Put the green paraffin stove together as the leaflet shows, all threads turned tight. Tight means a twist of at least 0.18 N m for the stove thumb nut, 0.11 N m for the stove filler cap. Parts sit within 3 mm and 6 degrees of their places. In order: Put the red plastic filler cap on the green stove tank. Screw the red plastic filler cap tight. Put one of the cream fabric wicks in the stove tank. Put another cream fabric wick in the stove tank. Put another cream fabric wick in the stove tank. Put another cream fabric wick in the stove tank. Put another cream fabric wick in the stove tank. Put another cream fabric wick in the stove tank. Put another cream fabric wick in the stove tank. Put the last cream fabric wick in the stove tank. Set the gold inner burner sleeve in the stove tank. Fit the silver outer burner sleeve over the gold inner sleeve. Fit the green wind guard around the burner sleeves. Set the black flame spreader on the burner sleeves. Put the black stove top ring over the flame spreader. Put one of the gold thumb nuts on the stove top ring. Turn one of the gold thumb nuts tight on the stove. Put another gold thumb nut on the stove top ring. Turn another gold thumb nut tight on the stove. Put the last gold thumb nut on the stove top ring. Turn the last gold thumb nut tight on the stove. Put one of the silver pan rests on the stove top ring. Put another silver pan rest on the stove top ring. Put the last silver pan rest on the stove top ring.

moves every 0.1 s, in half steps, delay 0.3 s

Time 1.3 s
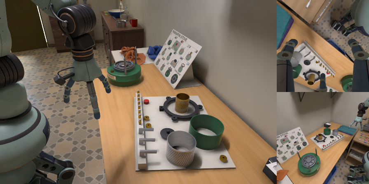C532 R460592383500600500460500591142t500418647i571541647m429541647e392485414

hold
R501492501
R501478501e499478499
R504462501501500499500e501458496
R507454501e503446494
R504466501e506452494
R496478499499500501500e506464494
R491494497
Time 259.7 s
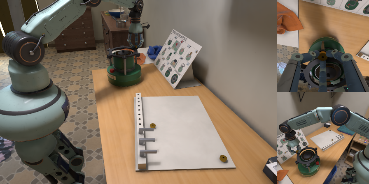C532 R496609567500600500472500404021t500481645i515509645m484509645e441524502

Rt500507497i487494494m511493494
R500498500500500500500t500506497i490495495m509495495
Rt500502499i496498499m503498499
Rt500499500i501501500m499500500
Rt500497500i502502500m498501500
Rt500496500i503502500m497502500
R499500501
Ri503502500m497501500
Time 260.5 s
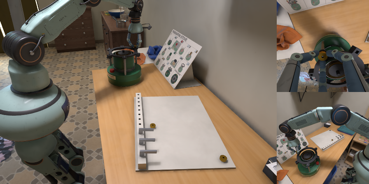C532 R496608567500600500454500411025t500479646i517510646m482510646e441524502

R500500500t500499500i503501500m498502500
R500500500500492500500t500498500i503501500m498502500
R500500500500456500500m498502501
R500500500500418500500
R500500500500400500500t500499501
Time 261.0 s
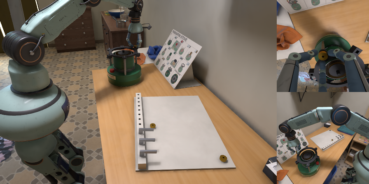C532 R496608567500600500456500410033t500475646i521512646m479512646e441524502

R500500500500394500500
R500500500500394500500
R500500500500396500500
R501500499500396500500
R501500499500396500500
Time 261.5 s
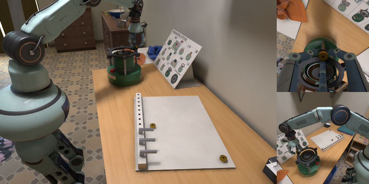C532 R496608567500600500542500409036t500473647i522513646m477513647e441524502

R500500500500394500500
R500500500500394500500
R500500500500394500500
R500500500500394500500
R500500500500396500500
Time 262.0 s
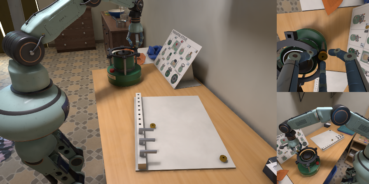C532 R496608567500600500599500485036t500473647i522513646m477513647e441524502

R500500500500394500500
R500500500500396500500
R500500500500396500500
R500500500501396499500
R500500500501396499500
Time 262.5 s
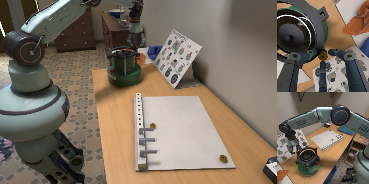C532 R496608567500600500567500574036t500473647i522513646m477513647e441525502

R500500500499394499500
R500500500499402499500
R500500500500440500500
R500500500500480500500
hold
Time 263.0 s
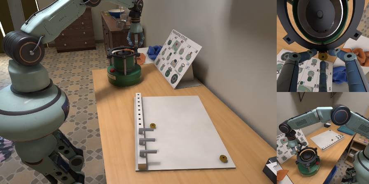C532 R496608567500600500476500597036t500473647i522513646m477513647e441524502

hold
Rt500506500i497498501m505497500
hold
Rt500506500i496498500m505497500
Rt500501499i498499499m502499499
Rt500506498i493496497m507496497
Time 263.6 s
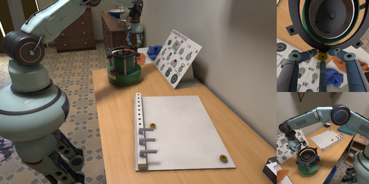C532 R496608567500600500467500595035t500475647i522513646m478513647e441524502

Rt500511495i486492493m513492493
Rt500510496i489494495m512493494
Rt500510496i488493494m513493494
R500500500500508500500t500511496i487493494
R500500500500546500500
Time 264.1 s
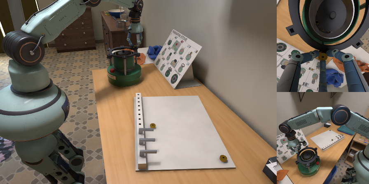C532 R496609567500600500467500595021t500481646i516509645m484509646e441524502

R500500500500586500500m513492493
R499500501500606500500m512492494
R499500501501608501500t500510495m513491493
R500500500501610501500t500511495i486493493
R500500500500612500500t500512494m515491492
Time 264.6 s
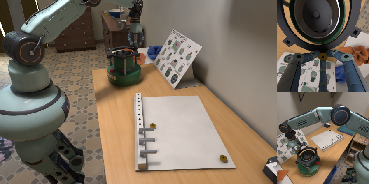C532 R496609567500600500521500598021t500482646i516509646m484510646e441524503

R500500500500612500500t500511495m514491492
R500500500500608500500
R500500500500610500500i487492493
R500500500500608500500
R500500500500608500500
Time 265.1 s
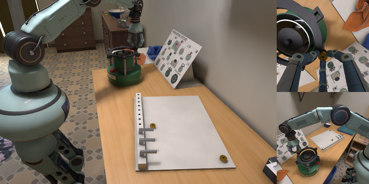C532 R496609567500600500591500541021t500482646i516510646m484509646e441524503

R500500500500612500500
R500500500501610499500t500509496i488494494m511492494
R500500500501604499500t500507497i490496496m509493496
R500500500500564500500
R500500500500522500500t500508496i489496495m509493495
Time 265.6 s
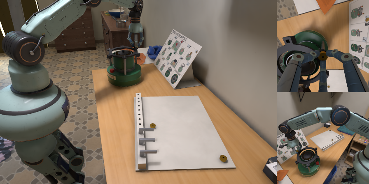C532 R496609567500600500582500443021t500482646i516509646m484510646e441525503

hold
Rt500510496i487495494m511491494
Rt500514493i482492490m516489490
R500502500t500523487i472485480m527482480
Rt500529482i465482472m533479472
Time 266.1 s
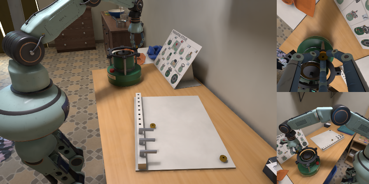C532 R496609567500600500555500416021t500482646i517509646m484510646e441524502

hold
R500500500500506500500t500528482
R500500500500526500500
R500500500500548500500
R500500500500558500500
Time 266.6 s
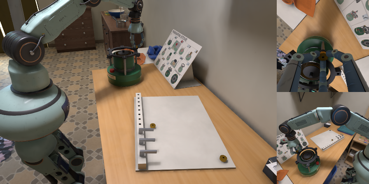C532 R496609567500600500553500415019t500483645i516509645m485509645e441524503

R500500500500556500500
R501500499500534500500
hold
Rm531477473
hold
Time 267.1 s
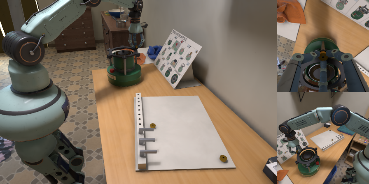C532 R496609567500600500513500401019t500483645i517508645m486511645e441525503

R500500500500506500500i464484472m531476473
R500500500500524500500
R501500499500540500500
R501500499500532500500
hold
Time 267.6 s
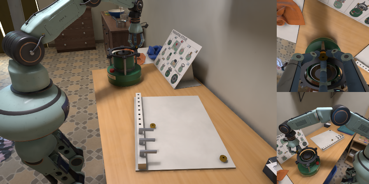C532 R496609567500600500505500400019t500483645i517508645m486510645e441525503

hold
R501500499500522500500
R500500500500540500500i463485472m530475473
R501500499500530500500
R501500499500512500500
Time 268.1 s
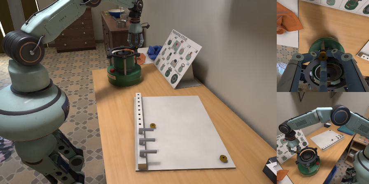C532 R496609567500600500486500401019t500483645i517508645m486511645e441525503

hold
Ri462487472m529474473
Rt500522488i471487481m525482482
Rt500508496i488496495m509492495
Rt500499500i501500500m499500500
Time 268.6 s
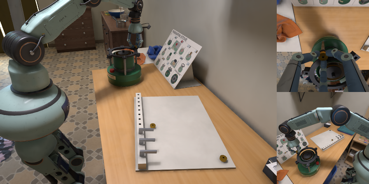C532 R496609567500600500473500404020t500483645i517507645m486511645e441525503

Rt500497500i502502500m497501500
Rt500496500i503503500m496502500
hold
Ri502501500
Rt500498500i501501500m497500500
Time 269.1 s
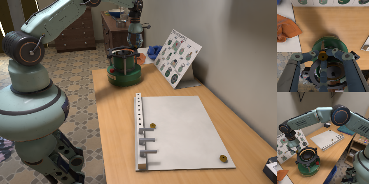C532 R496609567500600500472500404026t500479646i520509646m484513646e441525503

Rt500498501i501502501m497500501
Rt500497501m496500501
Ri501502501
hold
R500496500
R500476500m499500500
R500454497
R503440477500496500500
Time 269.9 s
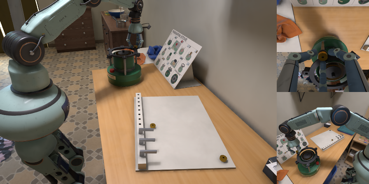C532 R496609567500600500472500404035t500474647i522512647m478513646e441525503

R508438452500494500500
R514468424501490501500
R515506402500486500500
R518526394500484500500
R516530395499484501500
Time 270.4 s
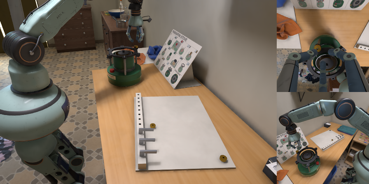C532 R497596557500600500477500403035t500474647i522512647m478513646e440513495

R516530395499486501500
R518530397500486500500
R518530397499484499500
R516530392497484500500
R516530395500486500500
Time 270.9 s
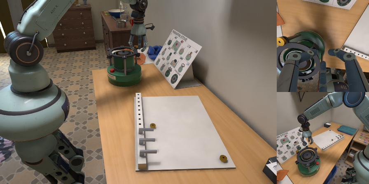C532 R501604529500600501491501400035t500474647i522512647m478513646e440502480

R518530397500486500500
R518530397497484500500
R518530394499484499500
R518530394500486500500
R516528395500486500500
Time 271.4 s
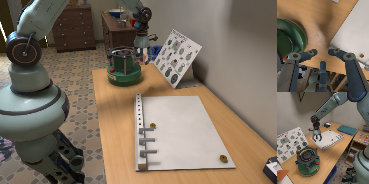C532 R505612499500600500506500400035t500474647i522512647m478513646e443498467

R518530397497484500500
R518530397497484500500
R518532394499486499500
R518530394500486500500
R518530394500484500500
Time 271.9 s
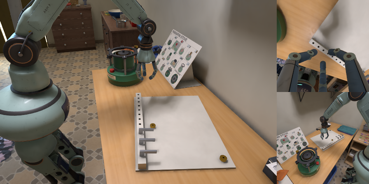C532 R509621470500600500520500402035t500474647i522512647m478513646e448498455

R516530395499484499500
R518530394499486499500
R516532401497486500500
R515544411497486500500
R511556432500490500500
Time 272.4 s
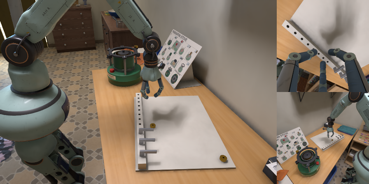C532 R513629441500600501534501406035t500474647i522512647m478513646e454502442

R507556462
R501546487499498499500
R499526499
hold
R500500500
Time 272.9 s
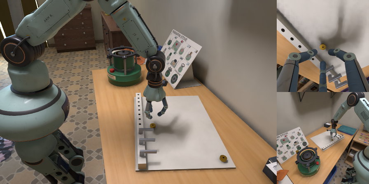C532 R516642426500600501541501409035t500474647i522512647m478513646e462512434

hold
R500502500
R500516500
R500532500
R501548501
R501552501
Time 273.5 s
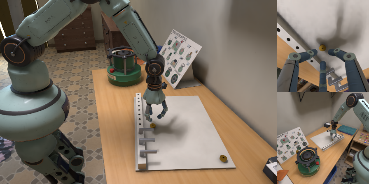C532 R516644426500600500541500409035t500474647i522512647m478513646e463513434

R500546500
R500534500
R500518500
R500506500
hold
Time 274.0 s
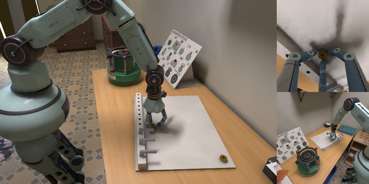C532 R516656426500600500541500409035t500474647i522512647m478513646e468521433

hold
Rt500505500i495498500m504498500
hold
R497500500t500505500i495498500m504497500
Rt500504500i497498500m504497500
R500500500t500507497i491495496m508495496
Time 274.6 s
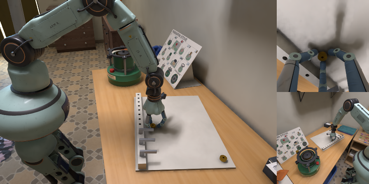C532 R516657426500600500541500409029t500478647i519511647m480512646e468522433

Rt500515493i481489489m518490490
Rt500518490i477486485m522487486
Rt500515492i480488488m519489489
Rt500515493i482489489
Ri481488488
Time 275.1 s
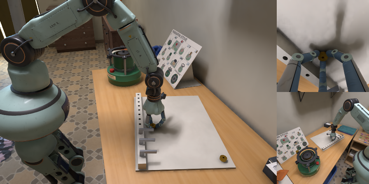C532 R515657426500600500541500409021t500482646i515509646m484509645e468522433

R500488500m520489489
R500464500
R497438503500498500500
R494416509500492500500i482489489m518490490
R490404518500482500500
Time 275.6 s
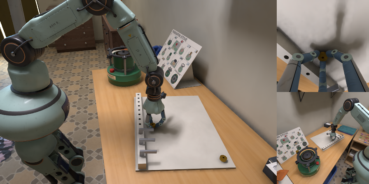C532 R516654426500600500541500409020t500482646i515509646m484509645e466519433

R482402533499470501500
R475408551499456501500t500514493i483489490m517491490
R468420567501442501500
R462438575501432501500m517491491
R458452585499424501500
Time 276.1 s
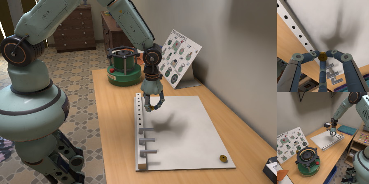C532 R512629433501600499561499421020t500482646i515509646m484509645e453501438

R455464591499418501500
R455474591501418501500
R455480588501420501500
R455482591501418501500
R455482591501420501500
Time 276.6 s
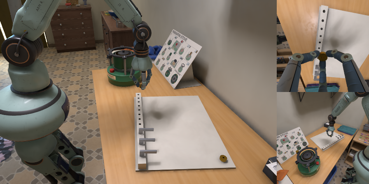C532 R501617456501600500598499480020t500482646i515509646m484509645e441491449

R455480591500420503500
R455480591500418500500
R457480589500418500500
R455480588501420501500
R455480591501420501500
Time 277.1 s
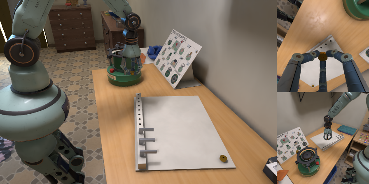C532 R489611481501600499583500555020t500482646i515509646m484509645e432487458

R455482591501420501500
R455482591501420501500
R455480591500418500500
R457480589500418500500
R454482589501418501500
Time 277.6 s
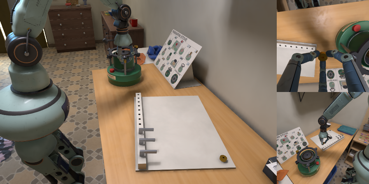C532 R478607504500600500529500596020t500482646i515509646m484509645e426486465

R454482589501418501500
R455480591501418501500
R457480589501420501500
R457480589500420500500
R455480588500420500500
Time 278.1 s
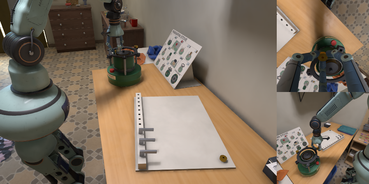C532 R467601529500600500454500589020t500482646i515509646m484509645e422487474

R455482588501422501500
R460486584501424501500
R469498562503442500500
R482520538501464499500
R492526517500484500500
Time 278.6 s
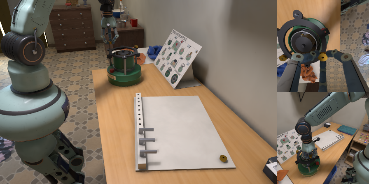C532 R454596555500600499404500526020t500482646i515509646m484509645e418493488

hold
R500502500
hold
hold
R503514500
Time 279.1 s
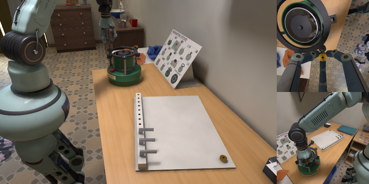C532 R451599561500600500400500509020t500482646i515509646m484509645e418495492

R503530500
R501534501
R501528501
R500524500
R500520500
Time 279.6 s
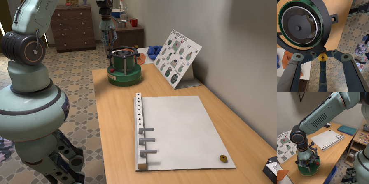C532 R452604561500600500400500510020t500482646i515509646m484509645e419497494

R500512500
hold
hold
R500502500
R500500500500506500500
R500500500500544500500
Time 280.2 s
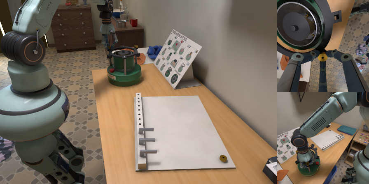C532 R452608561500600500400500510020t500482646i515509646m484509645e419499495

R500500500500584500500
R500500500500604500500
R500500500501606501500
R500500500501608501500
R500500500500606500500
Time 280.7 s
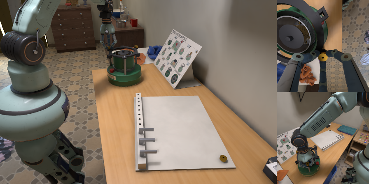C532 R452608561500600500419500558020t500482646i516509646m484510645e419499495

R500500500500606500500
R500498500500608500500
R501498499500608500500i482491490m516489490
R501500499501606501500
R501498499501608501500
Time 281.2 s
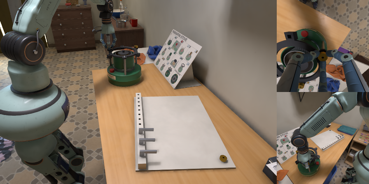C532 R452608561500600500506500600021t500482646i516509646m484510645e419499495

R501498499500608500500
R500498500500606500500
R500498497500606500500
R500498497500606500500
R500498497500606500500
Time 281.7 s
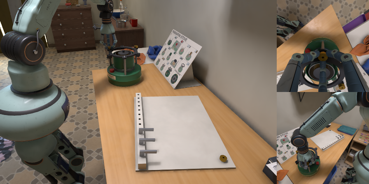C532 R452608561500600500588500548020t500482646i515509646m484509645e419499495

R500498497500606500500
R500498497500606500500
R500498497500608500500
R499498499500608500500
R499498499500606500500
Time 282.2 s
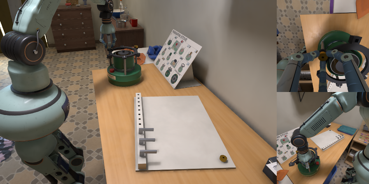C532 R452608561500600500592500461020t500482646i516509646m484509645e419499495

R500498497500608500500
R500496497500606500500
R499496499500600500500
R499498499500560500500
R499498499500520500500
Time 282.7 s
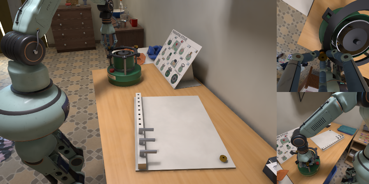C532 R452608561500600500515500401021t500482646i516509646m484509645e419499495

hold
hold
R499496499500500500500t500511495i486492493m513493493
Rt500504498i495497498m505497498
Rt500499500i501501500m499500500
R501496499t500497500i502502500m497502500
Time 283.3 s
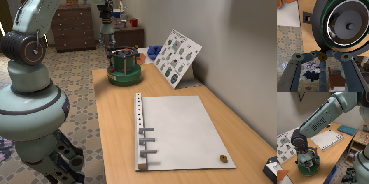C532 R452608561500600500478500402021t500482646i516509646m484509645e419499495

Rt500496500i504503500m496503500
hold
Ri504502500m498501500
Rt500498500m498501500
R500500500500492500500t500498500i502501500
R500500500500454500500m498501500
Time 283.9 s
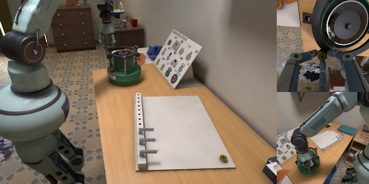C532 R452607561500600500478500402031t500477646i520512646m480512646e419498495

R500500500500412500500m499501501
R500500500500394500500t500499500i501500500m499501501
R500500500500392500500
R500500500500390500500
R500500500500388500500
